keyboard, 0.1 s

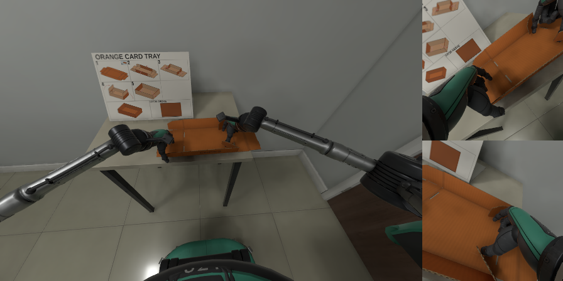R 70 474 431, -24 97 -2, -7 1 100, 50, tips 16 3 125, 15 92 126, 6 44 71, -10 40 64, -21 39 58. L -162 462 341, 16 99 2, -6 3 -100, 53, tips 15 0 125, 15 -94 125, 7 -43 74, -10 -41 66, -21 -39 60. Camera 490, 1 76 65, 100 -1 0

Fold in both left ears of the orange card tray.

R> z2 thumb 1 -2 0 index 0 2 0
